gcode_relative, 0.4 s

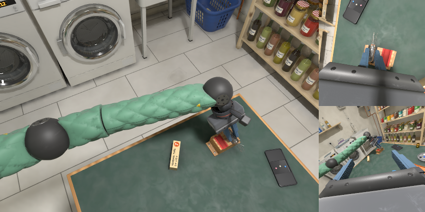R 766 -385 1058, 66 74 -17, 71 -68 -20, 110. L 1131 -27 801, 20 -42 -88, -96 8 -25, 16. Camera 729 -186 1521, 30 46 -83, 84 -54 0

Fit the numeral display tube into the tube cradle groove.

T2 G91 G1 X0.2 Y0.0 Z4.4 A0.0 B0.0 C0.0 S14.7
